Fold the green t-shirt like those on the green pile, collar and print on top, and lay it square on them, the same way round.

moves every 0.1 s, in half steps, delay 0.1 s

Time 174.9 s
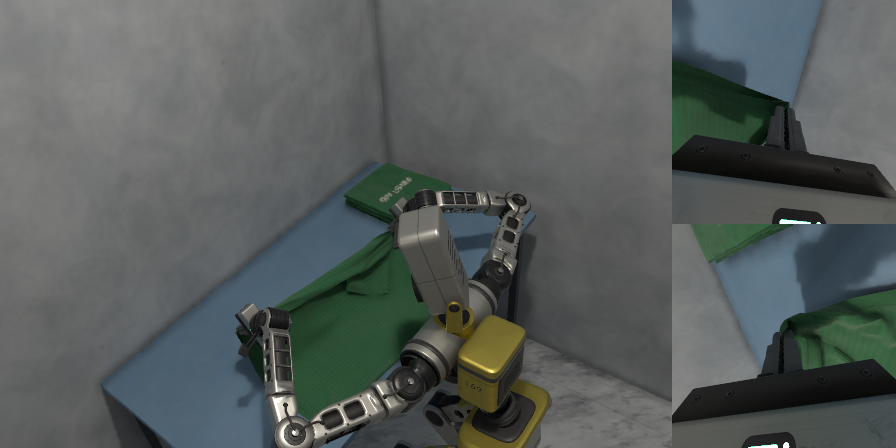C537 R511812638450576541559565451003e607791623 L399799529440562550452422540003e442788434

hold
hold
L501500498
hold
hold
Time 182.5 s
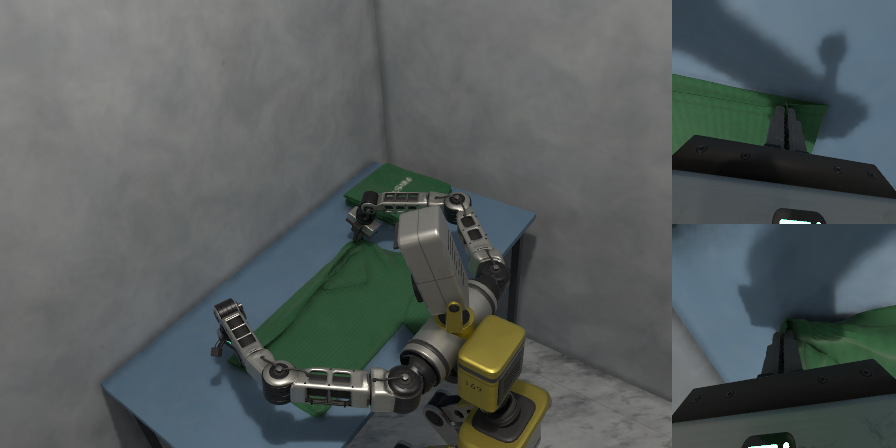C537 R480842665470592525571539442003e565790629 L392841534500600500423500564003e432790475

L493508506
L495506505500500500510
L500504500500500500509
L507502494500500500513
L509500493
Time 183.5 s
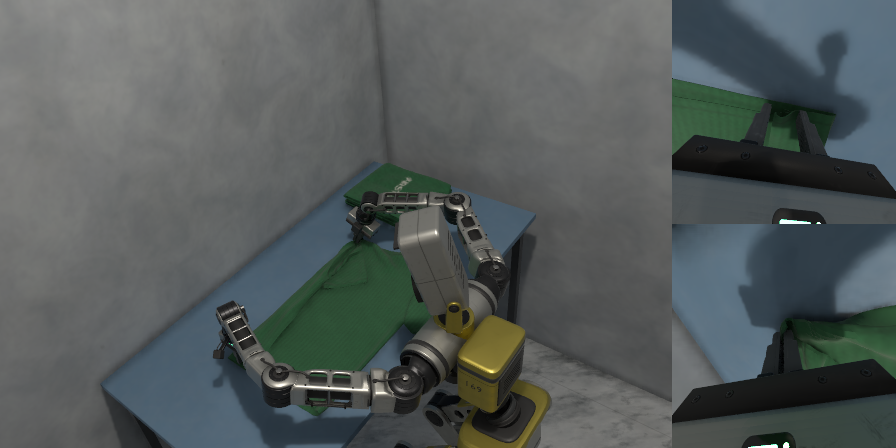C537 R480843665470592525571539442003e565790629 L393842533500600500423500564036e432790473

L500448500
L500452500
L500470500
hold
R500500500
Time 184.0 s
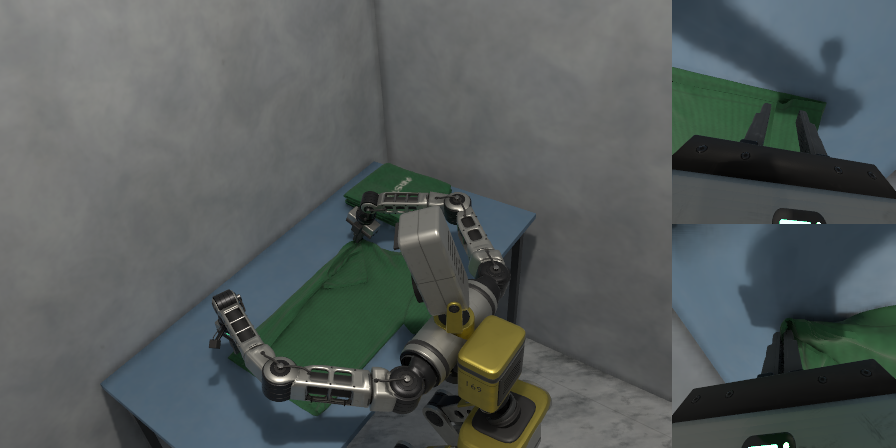C537 R480842665470592525571539442003e565790629 L393831533500600500423500564036e433785474

L500500500
L504498501500502500500
L522486510500512500500
L540474518500526500500
L550468523500532500500
L552468523500532500500
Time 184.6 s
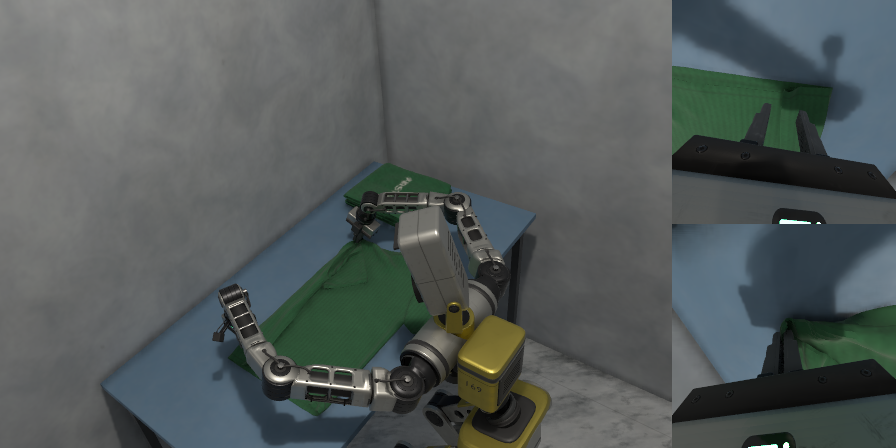C537 R480842665470592525571539442003e565790629 L399828536500600500432500573036e433784473

L552466523501532502500
L552468521501532502500
L552468521500532500500
L552468523498532501503
L552468523498532501500
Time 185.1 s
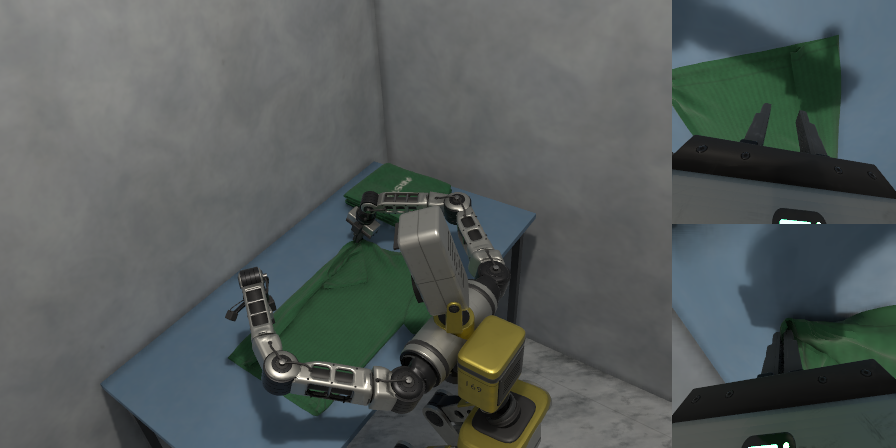C537 R480842665470592525571539442003e565790629 L413819542498600500458499591036e434780474

L550468523500532500500
L550468521500532500500
L552468523500532500500
L552468523500532500500e511476518
L552468521501532502500e511474518
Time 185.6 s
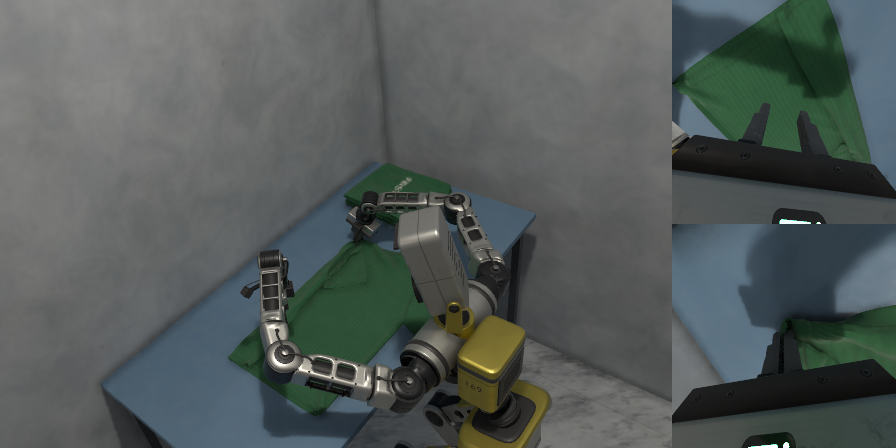C537 R480842665470592525571539442003e565790629 L427810548497600501487499599039e436776478

L552468521501532502500e515468516
L550468523500532500500e518466520
L550468523500532500500e517472524
L552468523500532500500e521470523
L552468523500532500500e525466522
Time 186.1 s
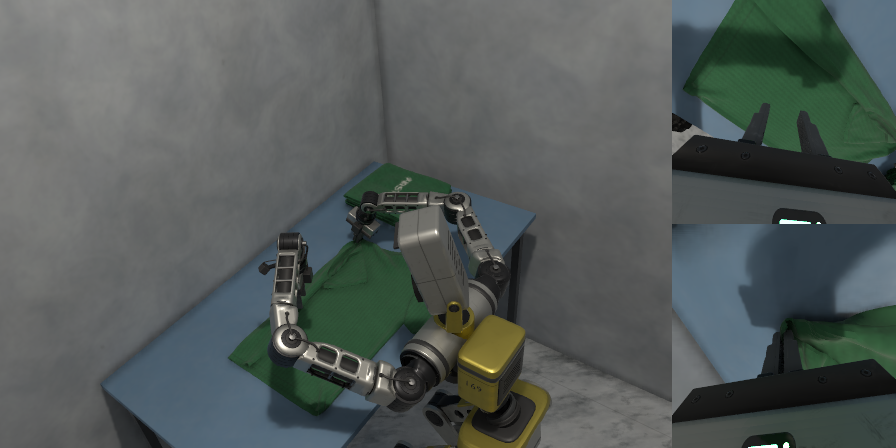C537 R480842665470592525571539442003e565790629 L441801554497600502518499598039e440767484

L550468523501532502503e523472523
L550468521501532502500
L552468521500532500500
L552468523500532500500e530470525
L548472522500528500500e533466522
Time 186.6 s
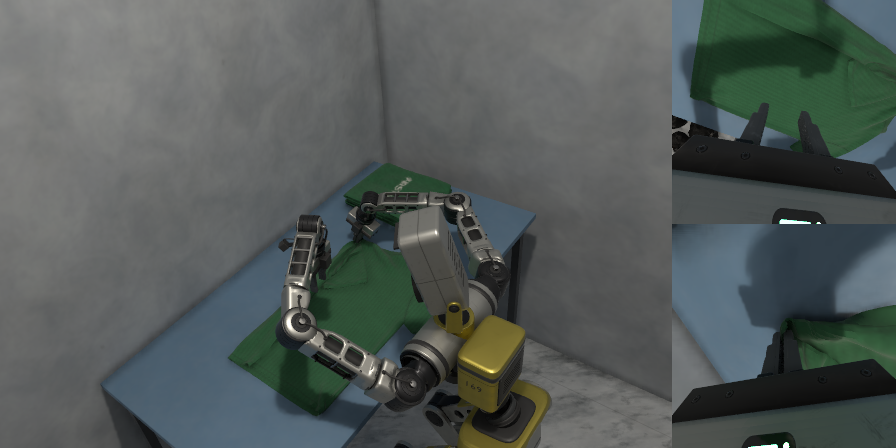C537 R480842665470592525571539442003e565790629 L456792560496600503547499588042e446761490

L530482512500518500500
L509494504
hold
hold
hold
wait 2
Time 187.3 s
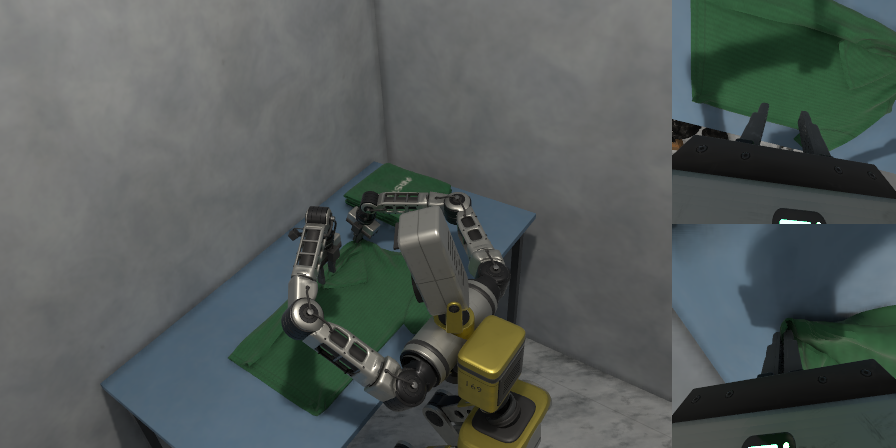C537 R480842665470592525571539442003e565790629 L461789563497600503556499583042e451756493

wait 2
L507522525504506505500
L516542549507510509500
L521552560509512508500
L519550559509514508497
L518548557509514510500
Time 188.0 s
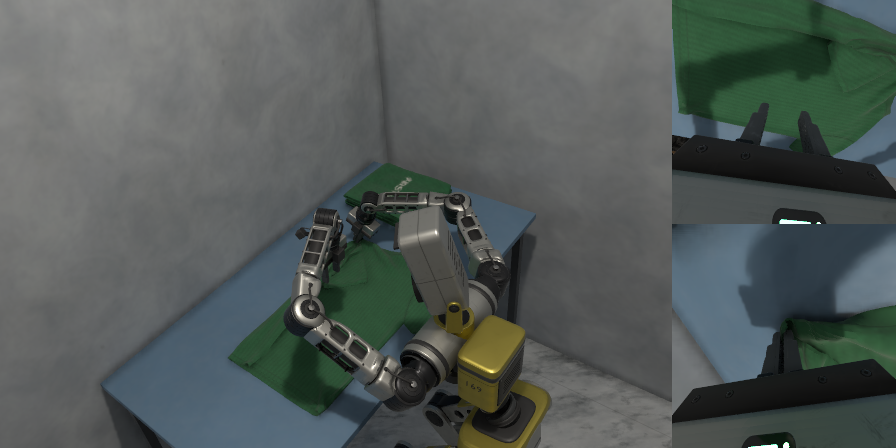C537 R480842665470592525571539441003e565790629 L463796571492599507561499579042e451759499

L521548559511512509500
L521548559510512507500
L518548557509514508500
L518548557509514510500
L521548559511512509500
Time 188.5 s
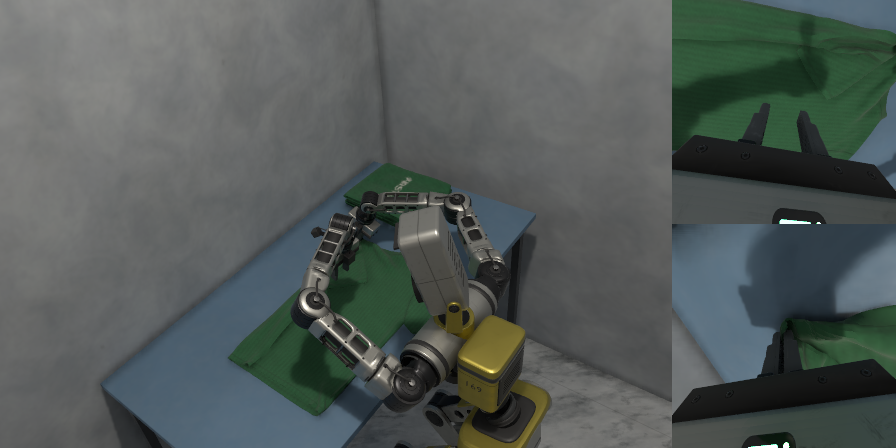C537 R480842665470592525571539442003e565790629 L468810587486598517571498571039e454764510

L519548559510512507500
L518548557509514508497e523518537
L520548557509514508500
L521546559511512509500
L521548559511512509500
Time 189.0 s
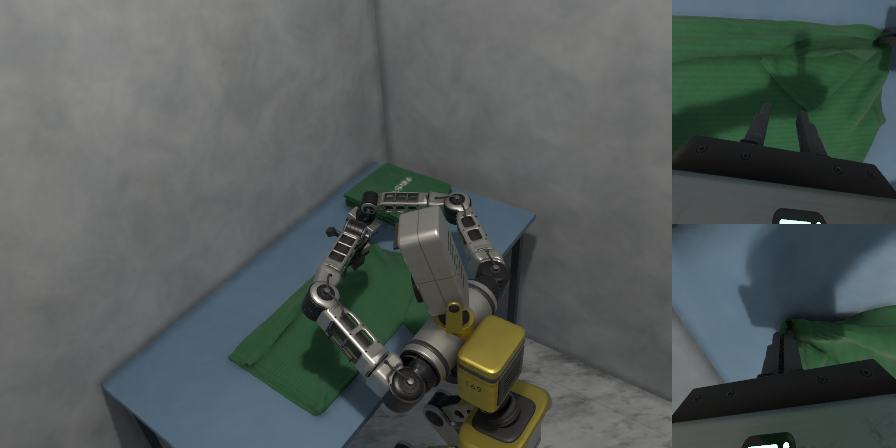C537 R480842665470592525571539442003e565790629 L474823603481594527579499561036e460770520

L520546555509512508500
L511540538505508505500
L503534524
L498530515
L498530513
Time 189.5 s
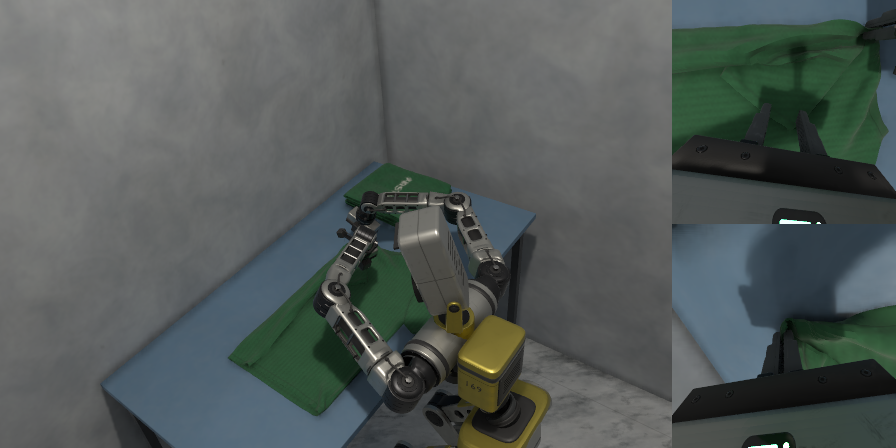C537 R480842665470592525571539442003e565790629 L477834615478591534584500555036e466778529

L498530515
L500530515
L498522509
L499516502
L500514500
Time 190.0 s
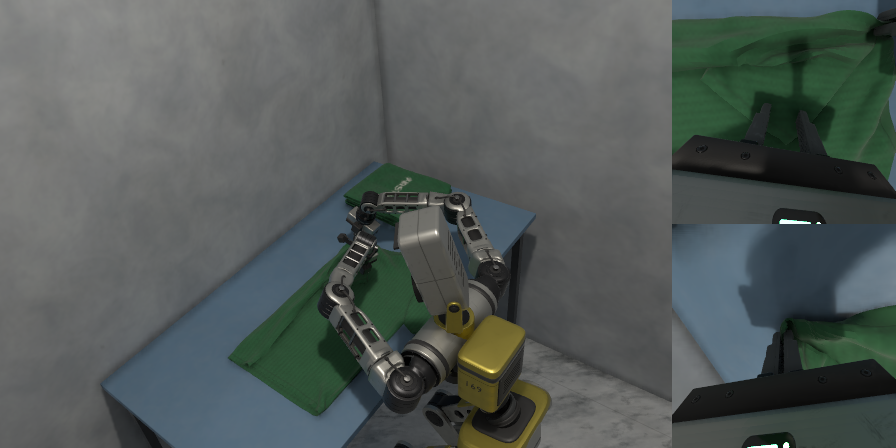C537 R480842665470592525571539442003e565790629 L477842619478591534584500555036e468783532

L502512499
L502508499
hold
L500502500
hold
L500502500500500500492
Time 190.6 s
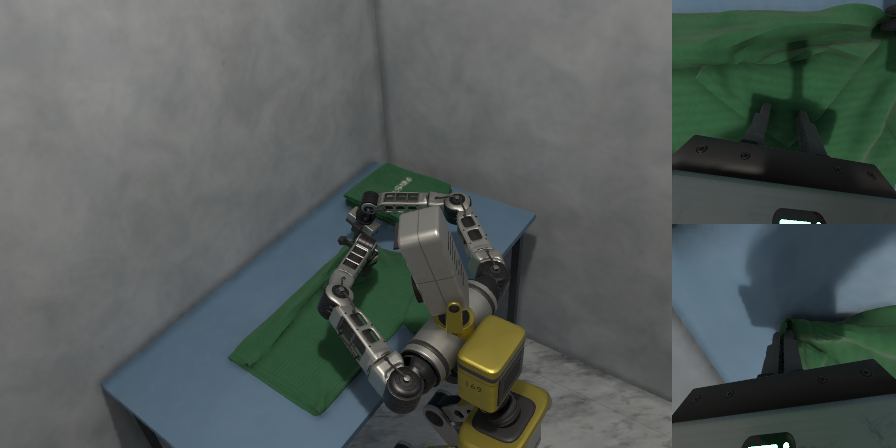C537 R480842665470592525571539442003e565790629 L477844619478591534584500555036e467784532

hold
hold
hold
L500502500498500501494
hold
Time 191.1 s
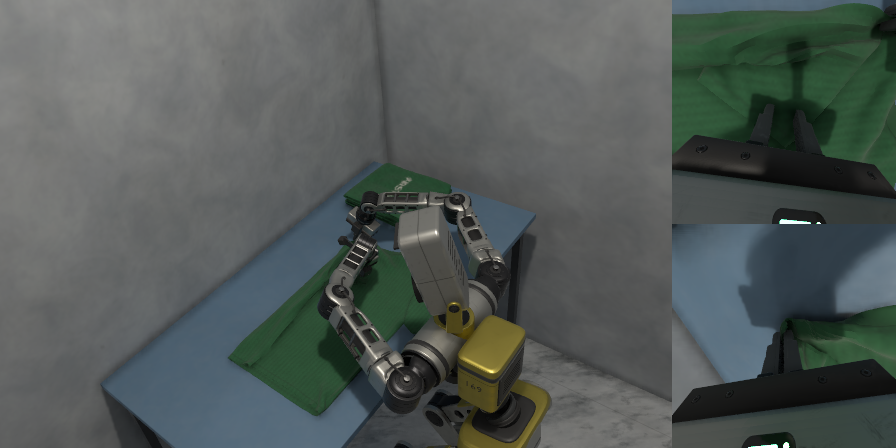C537 R480842665470592525571539442003e565790629 L477844619478591534584500555023e467784532

hold
hold
L500502500499500498494
hold
L498502501500500500500
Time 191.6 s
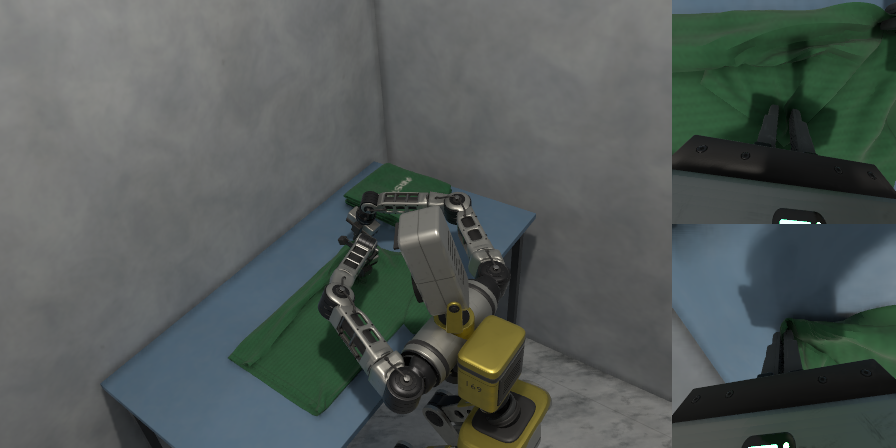C537 R480842665470592525571539442003e565790629 L477844619478591534584500555017e468784532

hold
L500502500500500500494
hold
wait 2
L498502501500500500496
hold
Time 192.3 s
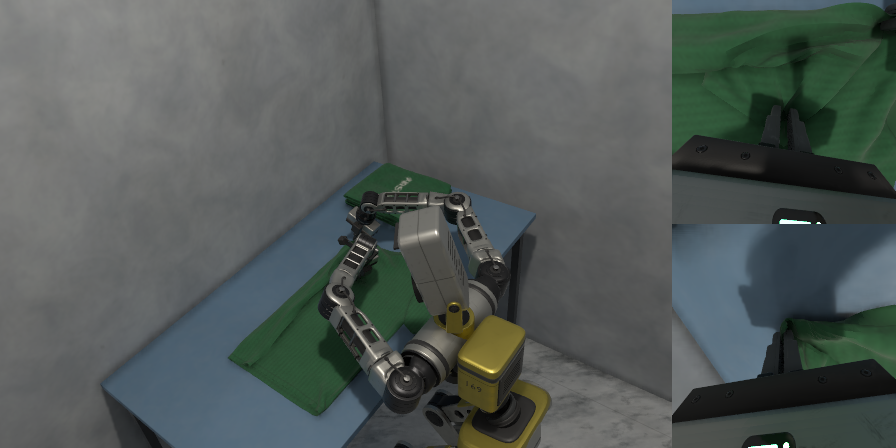C537 R480842665470592525571539442003e565790629 L477844619478591534584500555011e468784532

L499502498500500500503
hold
L498502501500500500495
hold
L500502500
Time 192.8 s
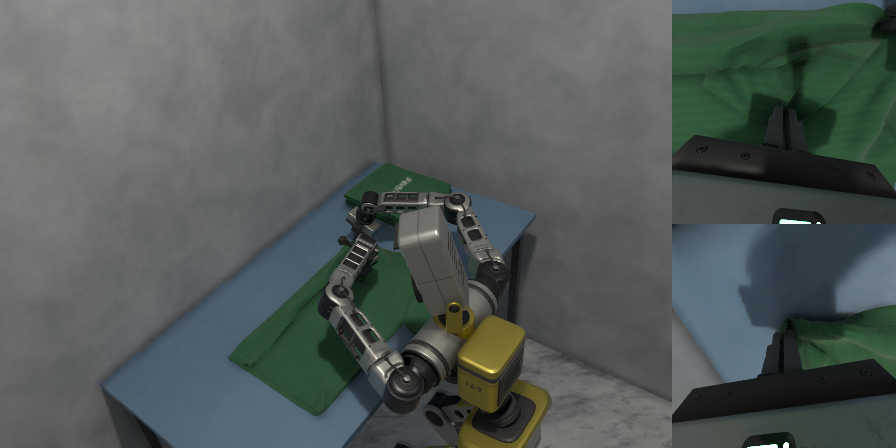C537 R480842665470592525571539442003e565790629 L477844619478591534584500554003e467784532

hold
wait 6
L504492499
L507480496
L509474495
L509476495
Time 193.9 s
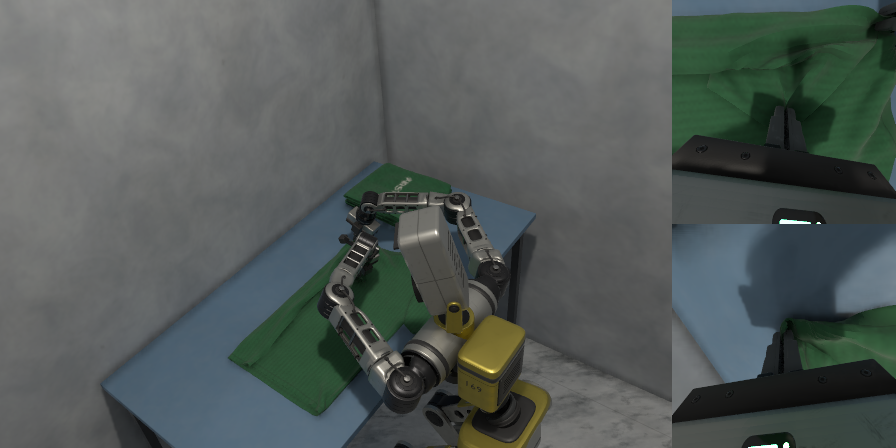C537 R480842665470592525571539442003e565790629 L478842618478591534584500554003e468783531

L513488494
L517498493
L519502493
L519502493
L518504491
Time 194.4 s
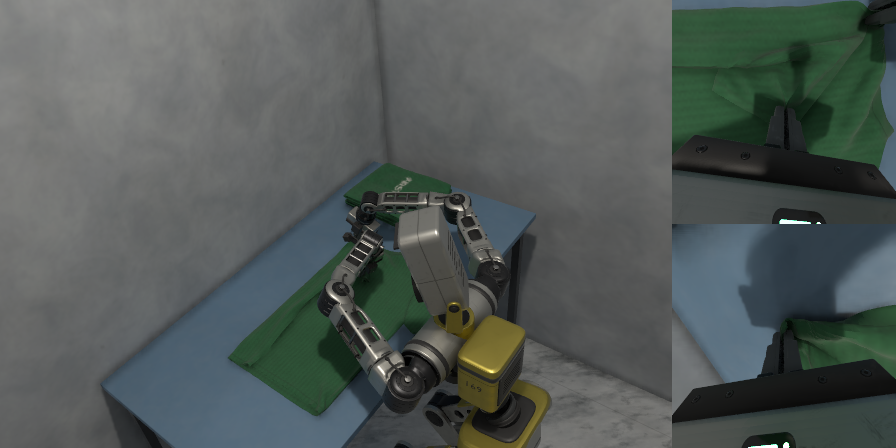C537 R480842665470592525571539442003e565790629 L482840616478591534584500555003e468780531

L518504491
L517504493
L517504493
L511502495
hold
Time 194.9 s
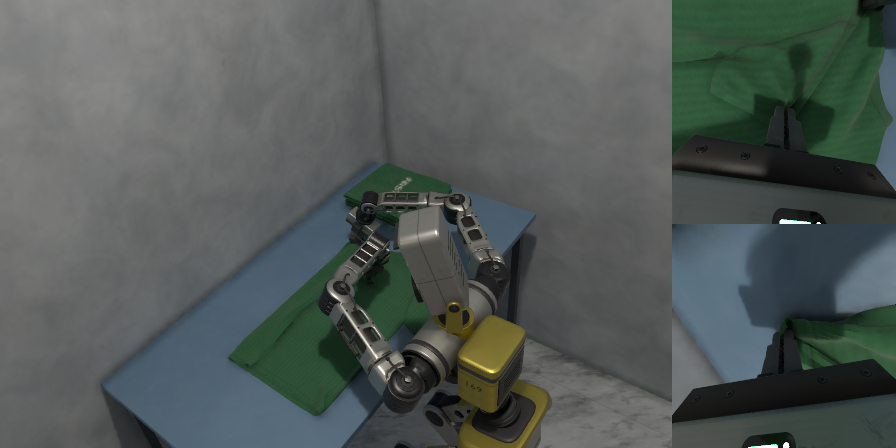C537 R480842665470592525571539442003e565790629 L487841614478591534584500554003e469779531

hold
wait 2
L500510500
R501500502500500500510 L502516499500500500510
R497500503500500500506 L502512499500500500509
R495498504500500500505 L500504500500500500513
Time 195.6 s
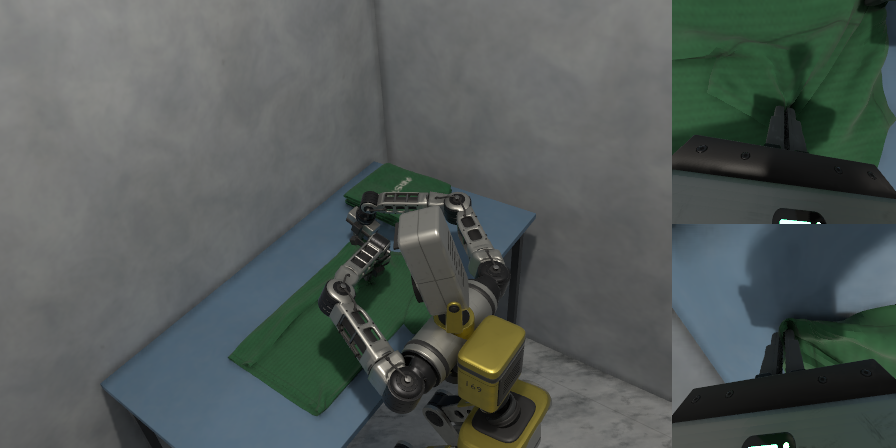C537 R480842665470592525571539442013e565790629 L487842614478591534584500555011e469780531

R493498504
R493498506500500500519 L500500500500500500516
R493496506
R493494504500500500503 L499496498
R498480501 L497478490
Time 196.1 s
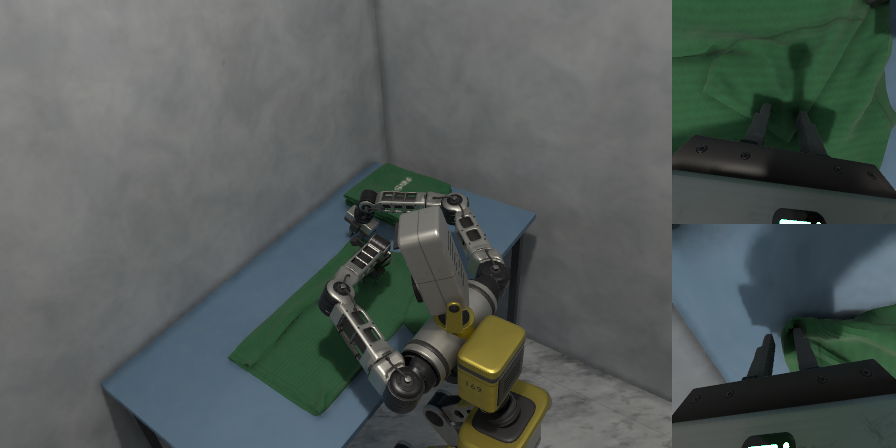C537 R478842666470592525571539441027e562790628 L487843614478591534584500555037e469780531

R505462495500500500503 L497458482
R508452491 L500448477
R512456490 L497452474499498498500
R516472483498500499500 L483468455496486495500
R521486471495500495500 L467484437496474493500
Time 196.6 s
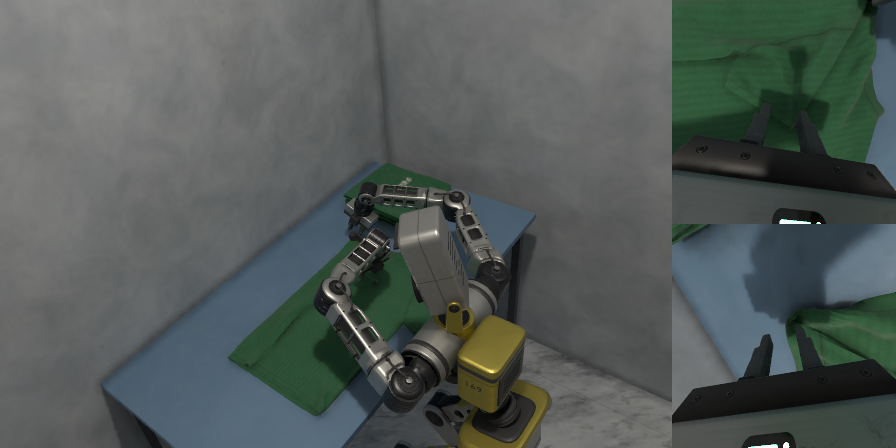C537 R479832665470592525571539441033e564787628 L487833609478591534584500555037e466774527

R526492466494500493500 L461492428497470490500
R526494466496500493503 L460496426497470488500e458478447
R526494466496502493500 L461494428497468488500
R526494466494500493500 L461494428495468489503
R526494466494500493500 L463494427495470489500
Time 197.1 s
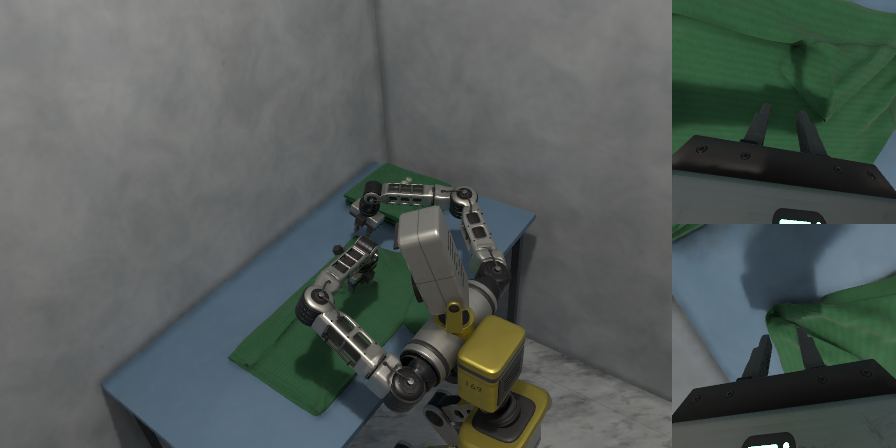C537 R486829656475594521573533440036e569785628 L477830591478594526566494575037e455768513

R526494466494500493500 L463494427495470491500
R526494466494500493500e518486497 L462494426495468491500
R526494468494500493503e518486497 L461492428495468491500
R526492466494500493500e516496499 L463492427497470488500
R524494466495500495500e516498499 L463494427497470488500
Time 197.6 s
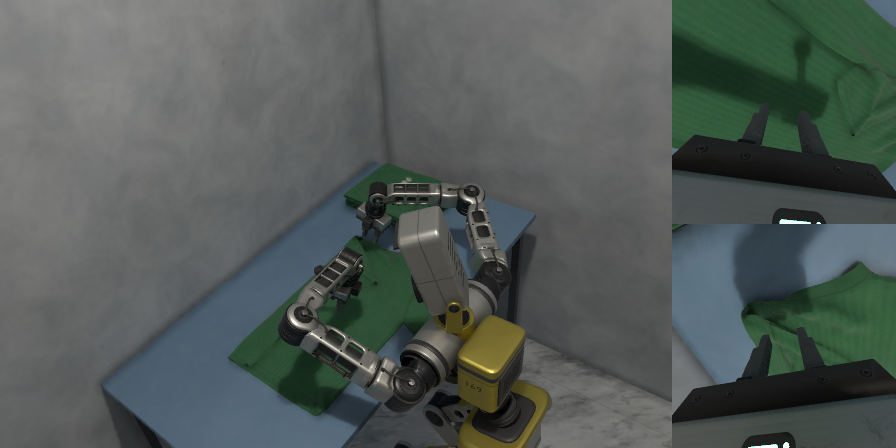C537 R493828647481597516574525438038e575782628 L467828570481597517540492591040e446766497

R526494466494500493500 L463494427495470489500
R526492466494500493500 L463492427495470489500
R526494466494500493500 L463492427495468491500e486502429
R526494466496500493500 L463494429495468491500e490502430
R526492466496500493500 L463494429495470491500e492508429
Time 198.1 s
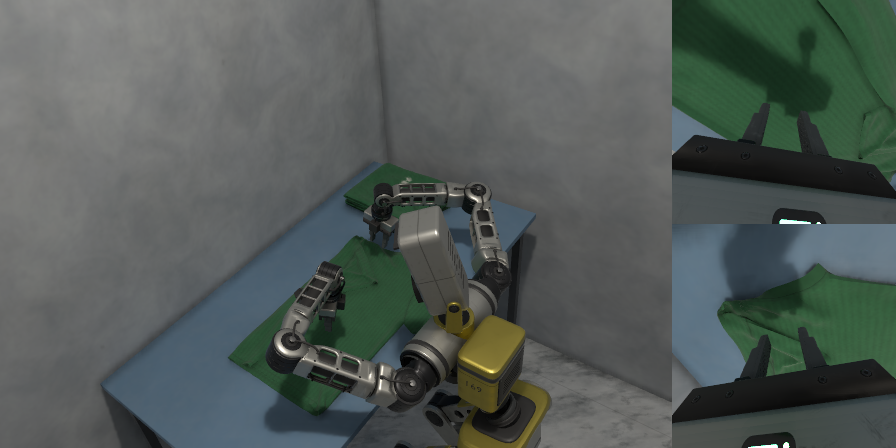C537 R500826638486598511576518437039e579782628 L456826550488599509511492599040e440767477

R526492466494500493503 L463494427497470488503e494514427
R526492466495500495500 L463492427497468488500e498516428
R524494468495500495500 L466494433495472491500
R513498482 L480496460496482495500
R505500495 L492498488
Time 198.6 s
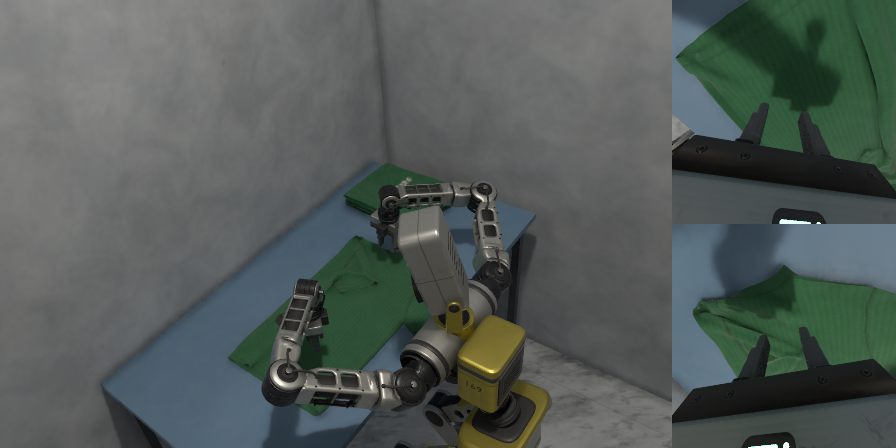C537 R507824629491599507576511436042e583781627 L447824531496600504482495598043e439771458

R500500500499500498500
hold
hold
hold
R500496500 L500496500
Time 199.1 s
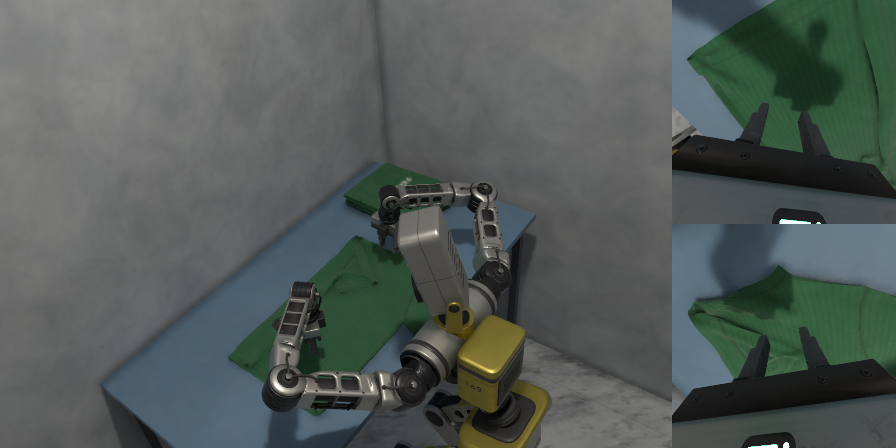C537 R508824628492599507576510436042e583781627 L446824529496600503479496598043e439771456

R500486500e500488500 L500486500e500486500
R500476500e500474500 L500476500e500472500
R500468500e502464499 L500468500e500464500
R500460500e500462500 L500460500e500462500
R500452500e500458500 L500452500e500458500
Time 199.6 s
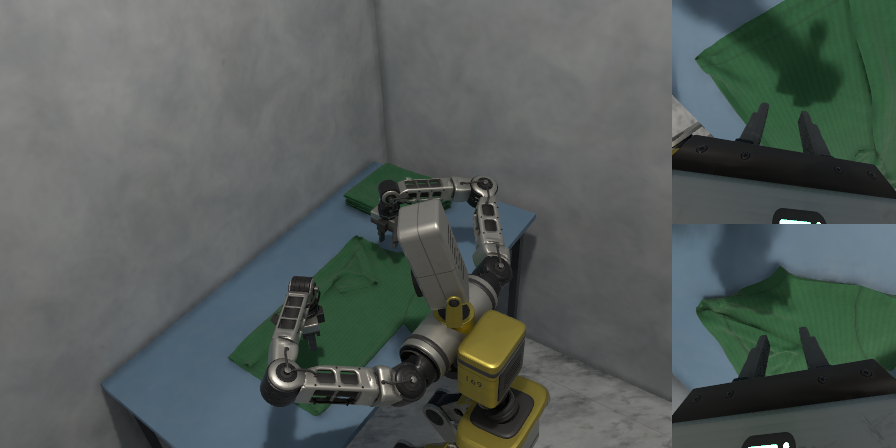C537 R508818628492599507576510436042e583776627 L446818529496600503479496598043e439766456

R500450500e500456500 L500450500e500456500
R500452500e500456500 L500454500e500456500
R500454500e500456500 L500454500e502456499
R500460500e500460500 L502460499e500458500
R500462500e500460500 L502460499e500458500
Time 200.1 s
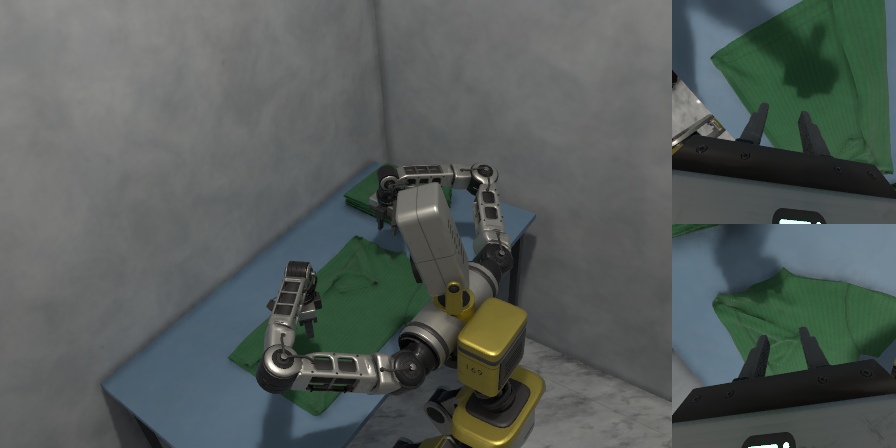C537 R507804628492599507576510436042e583764627 L446805529496600503479496598043e439754456

R500460500e502458499 L500458500e500458500
R500460500e502458499 L500460500e500460500
R500458500e500460500 L500460500e500460500
R500460500e500460500 L500460500e500460500
R500462500e500460500 L500462500e500460500
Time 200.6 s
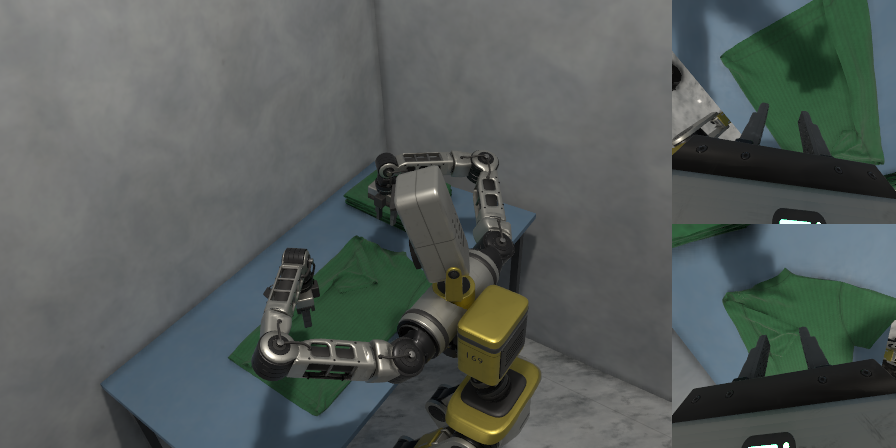C537 R508793628492599507576510436042e583753627 L446794529496600503479496598043e439743456

R500460500e500460500 L500460500e500460500
R500462500e500460500 L500462500e500460500
R500460500e500460500 L500460500e500460500
R500460500e500460500 L500460500e500460500
R500460500e500460500 L500460500e500460500
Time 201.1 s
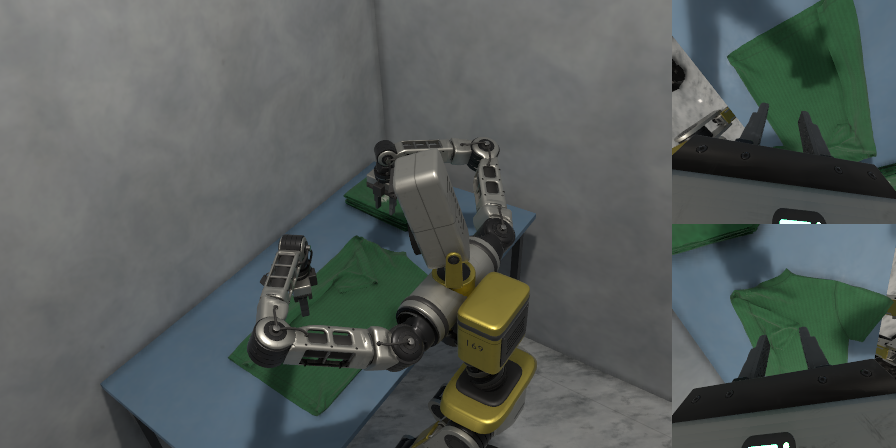C537 R508782628492599507576510436042e583742627 L446783529496600503479496598043e439732456

R500462500e500462500 L500462500e500460500
R500460500e500462500 L500460500e500460500
R500460500e500460500 L500460500e500462500
R500462500e502460499 L500462500e500462500
R500462500e500462500 L500464500e500462500
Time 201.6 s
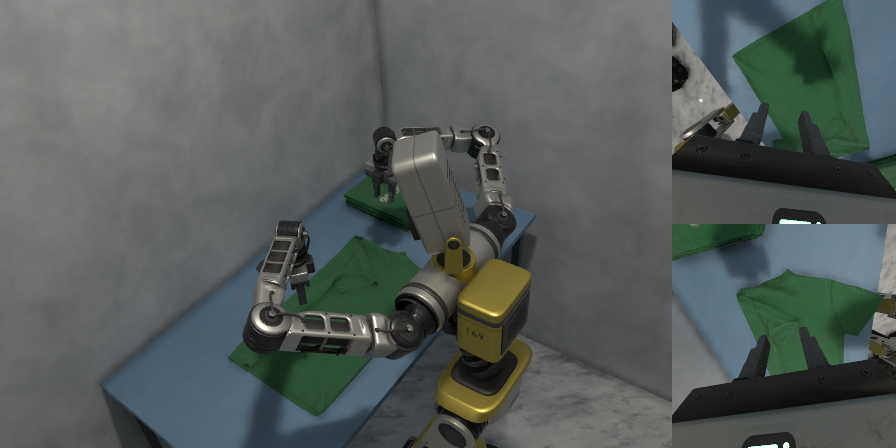C537 R508772628492599507576510436042e583731627 L446772529496600503479496598043e439721456

R500464500e500464500 L500464500e500462500
R501470502e502466501 L500470500e498464501
R500480500e502472501 L500480500e498472501
R500490500e502484499 L500490500e498486501
Le500496500
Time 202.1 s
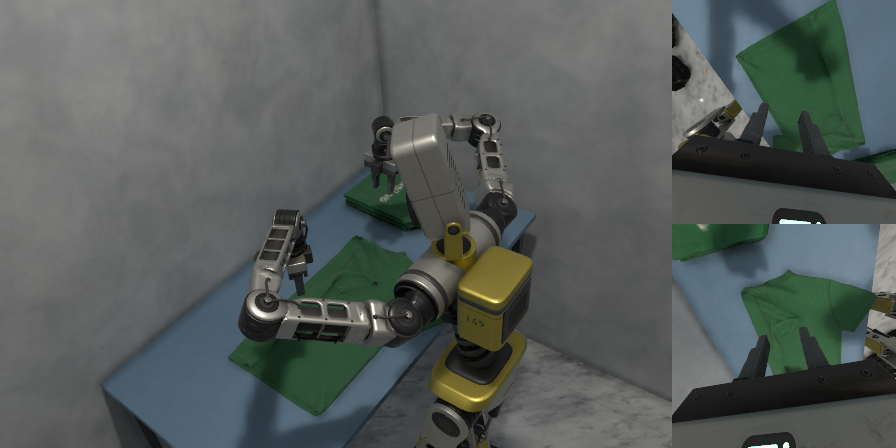C537 R508764628492599507576510436042e583721627 L446764529496600503480496598043e439711456

hold
hold
B498500500
B489500500
B474500499
B460500498
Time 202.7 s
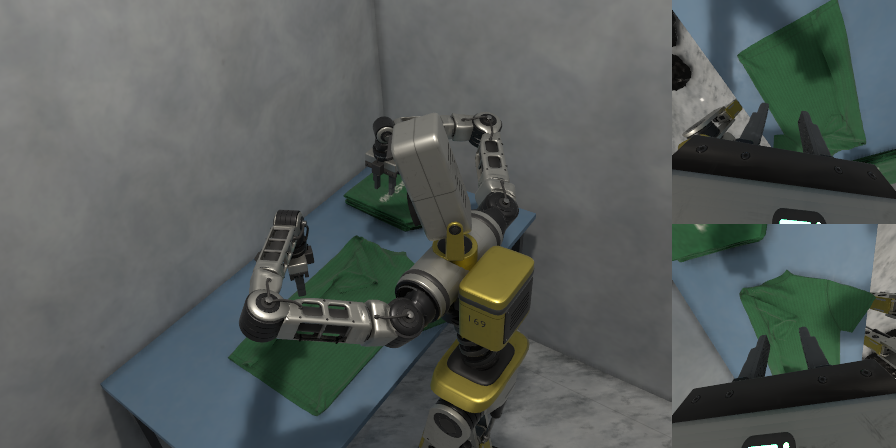C537 R509764626493600506576510436042e584721626 L448764528497600503479497598043e440711455

L505496496 B453500498
B455500498
B466500499
B483500499
hold
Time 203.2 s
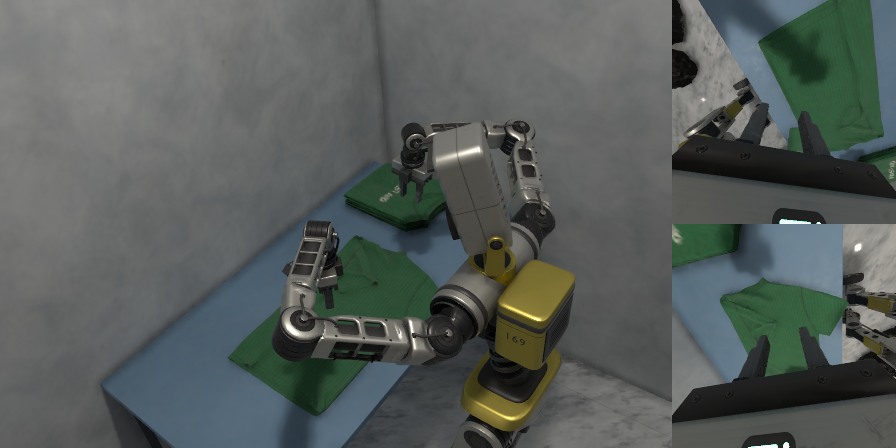C537 R528763612492599507576510436042e602721612 L466764514496600503480496598043e457711442

hold
hold
hold
hold
hold
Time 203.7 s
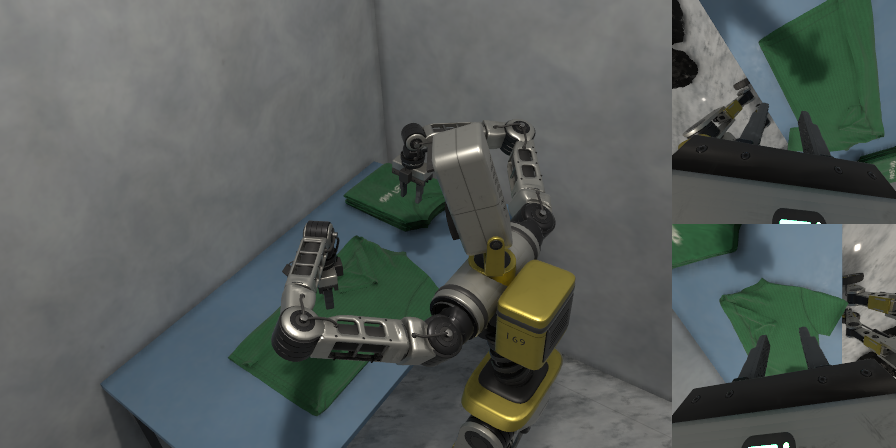C537 R527764613492599507576510436042e603721612 L465764515496600503480496598043e457711442

R508528483 L493526491500492500500
R515554466 L487552483502486499500
R518564462 L484562480502482499500
R516562462 L484562480502482499500
R518564462 L486562481502482499500
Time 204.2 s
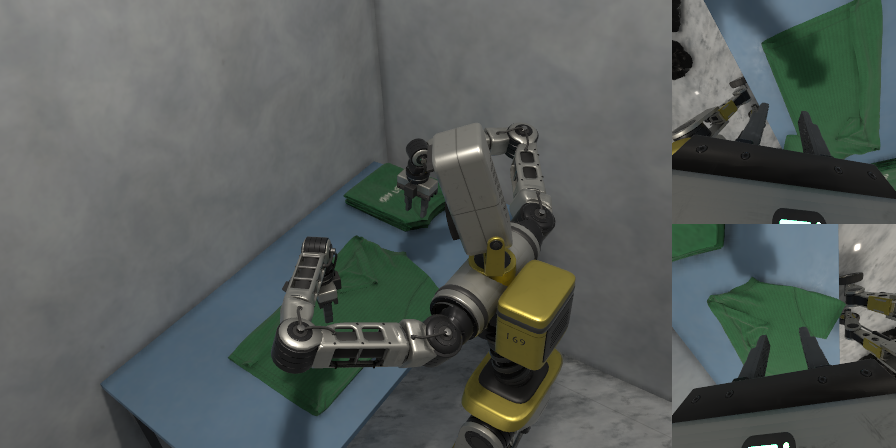C537 R530775606492599507576510436042e605724612 L462775511496600503470495595043e456715438

R520564461498500499500 L486560479500482500500
R518564462 L484560480500482500500e499518482
R518564462 L484560480502482499500
R518564462e502512501 L484560480502482499500
R518562462 L484562480500484500500
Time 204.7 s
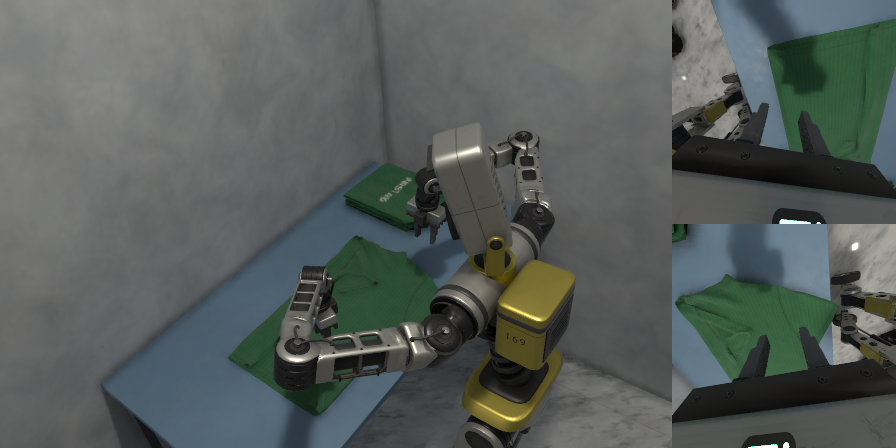C537 R536793595493600506576509436042e608730613 L458792506496600504454495589043e455722433

R516562462 L484562482501484502500
R518564462 L484560482502482501500
R518562462 L486560479502482499500
R518562462 L484560480502482499500
R518564462498498499500 L484560482502482499500e500534485
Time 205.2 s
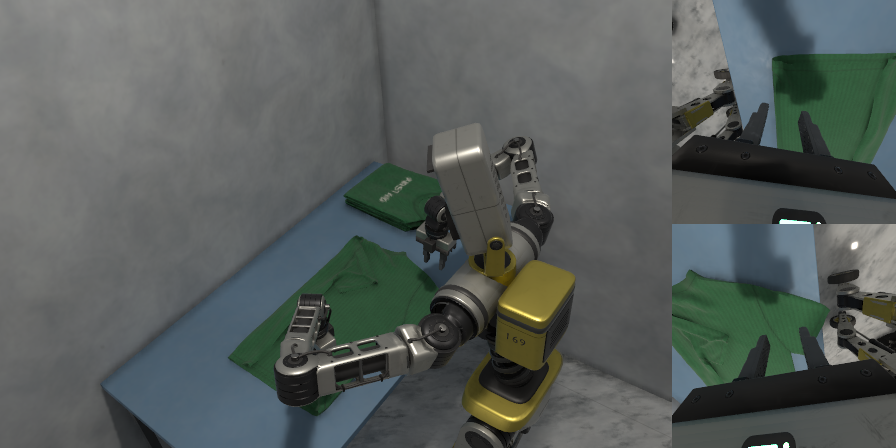C537 R540810585493600506576509436042e606736614 L454809500495600504440494580043e455730430

R518564462 L484560480502482499500
R518564462 L484562480500482500500
R518562462 L484562480501482502500
R518562462 L484560482502484501500e500530494
R516558462e470534498 L486556481502484499500e500532492
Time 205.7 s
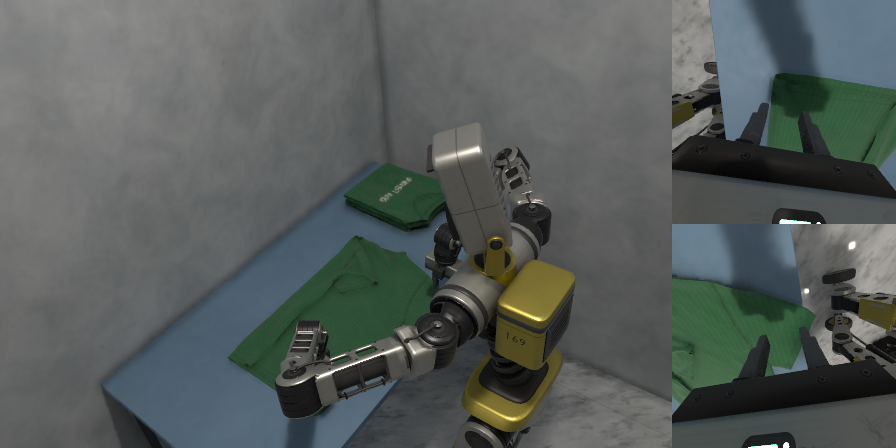C537 R545826576494600505577508436042e601744614 L450824495495600504428493570043e455738428

R510536476 L492534488
L497510497
hold
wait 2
R500500500
hold
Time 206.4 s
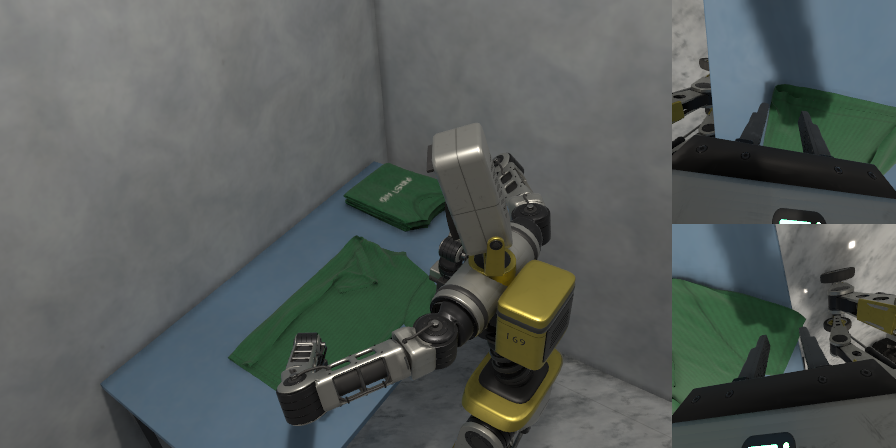C537 R547834570494600505577508436042e597749614 L448831493495600505424493564043e455742427

R499500502 L499500502500498500500
hold
L500500500500500500500
hold
hold
R507512494505500505500 L499512498
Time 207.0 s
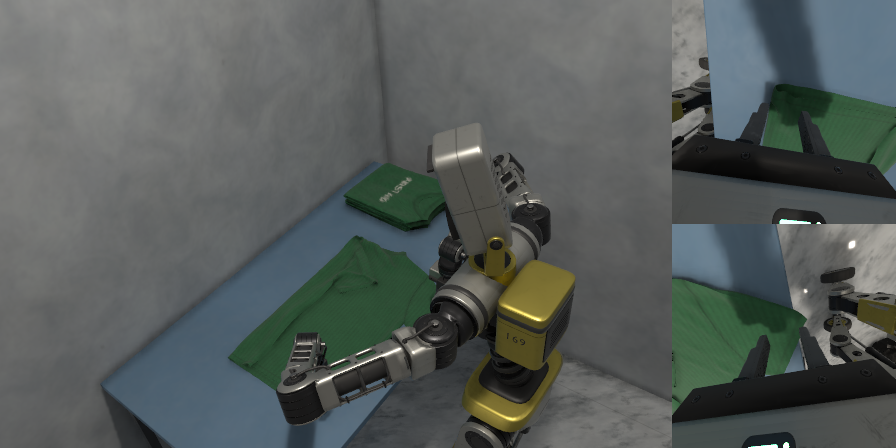C537 R547834571494600505577508436042e597749614 L448831493495600505423493564043e455742427

R514524490512500511500 L498526499
R519528486513500515500 L498532499
R518526489513500515500 L498530499
R517524487513500515500 L497530497
R515524487511500516500e523544487 L497528497
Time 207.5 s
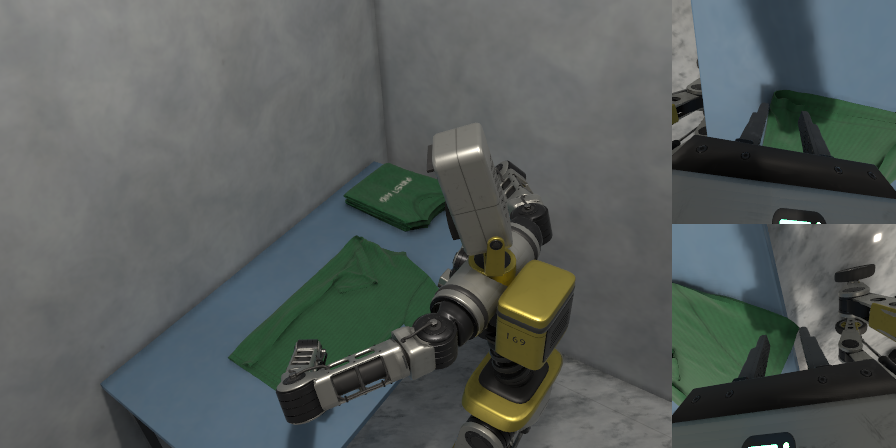C537 R551840568483597515575523438042e598755613 L447838492495600505423493564043e455744429

R510520491e520534488 L499524498
R504516499503500503500 L500518500
R499516502 L500514500
R500516500 L498514501
R500514500 L500514500
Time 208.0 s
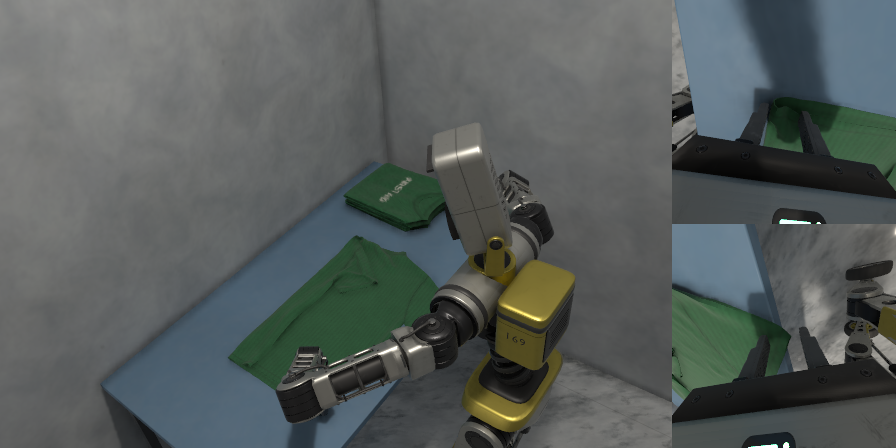C537 R553845567477595519573530439042e601763611 L447844492495600505423493564043e454747431

R500514500 L500514500
L500508500
hold
hold
R498500501499500498494 L500502500501500502494
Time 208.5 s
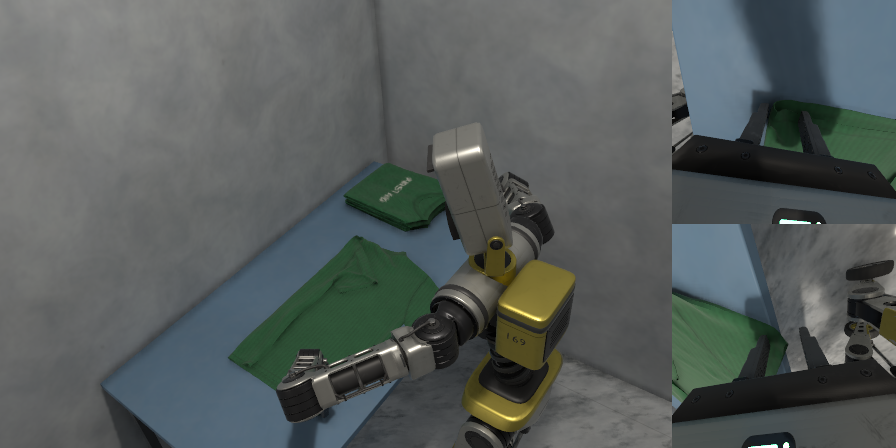C537 R553847567477595519573530439042e601764611 L447846492495600504423493564043e454748432

R497500503500500500489 L500502500502500501489
R495500504 L498502501502500501500
R495502504499500498495 L496502501502500501492
R495500505 L496502501501500504500
R495500505500500500492 L500502500501500504495
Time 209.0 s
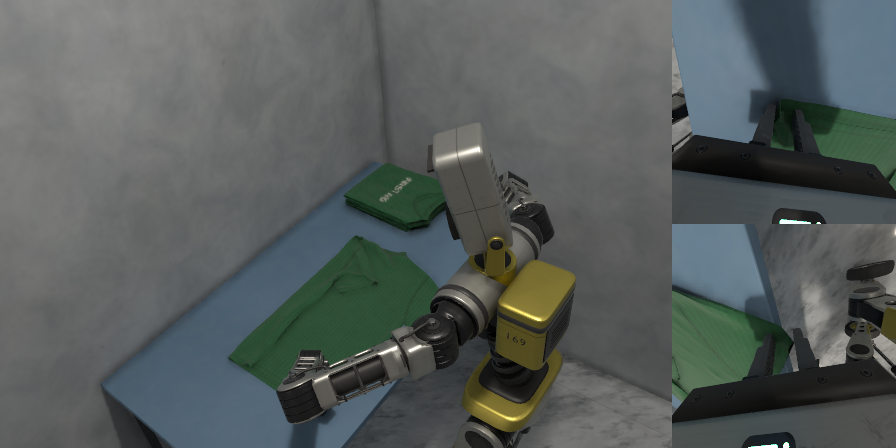C537 R552847567477596519574530439026e600763611 L447846492494600506423492564024e454748431

hold
R497502503500500500496 L500502500502500501495
R495502504
R495502504499500498495 L500502500502500501495
R495500505
